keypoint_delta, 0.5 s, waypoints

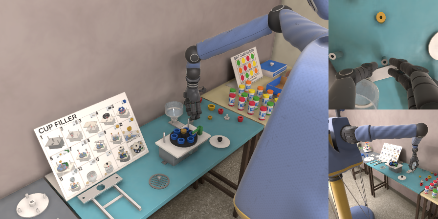R 140 891 1410, 0 100 0, 38 0 -92, 27, tips 0 -26 176, 15 24 178, -15 24 178. Base. Camera 961, -1 52 86, 100 1 0

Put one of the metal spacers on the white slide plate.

R500534500503500493497500507t500504500i500495500m500496500 B500500500
